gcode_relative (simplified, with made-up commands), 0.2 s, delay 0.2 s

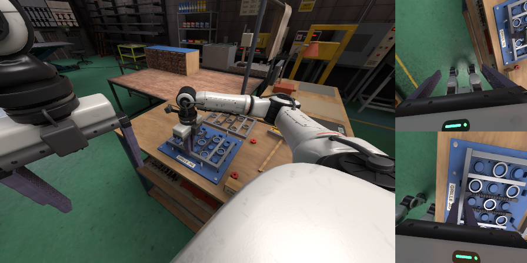R 453 -313 898, -1 0 -100, 21 -98 0, 14. L 372 -22 1093, 0 0 -100, 0 -100 0, 128. Base. Head -43 39. Camera 133 -59 1345, 56 -53 -63, -68 -73 0

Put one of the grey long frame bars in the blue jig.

T1 G91 G1 X-0.4 Y0.9 Z-5.4 A0.0 B0.0 C0.0 S0.2
